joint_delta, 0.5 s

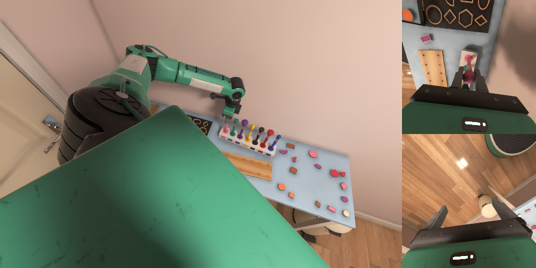R joints -35 103 -4 107 90 -49 21, 408 -561 255, 0 0 -100, 0 100 0, 110. L joints 51 58 -78 90 68 -69 -28, 543 403 151, -1 2 -100, 89 46 0, 26. Torso joints 865. Base. Head 52 57. Camera 96 53 862, 33 43 -84, 79 -62 0

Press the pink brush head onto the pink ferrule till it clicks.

R504500497501500500500500 L499502500503499500502514 B500500500
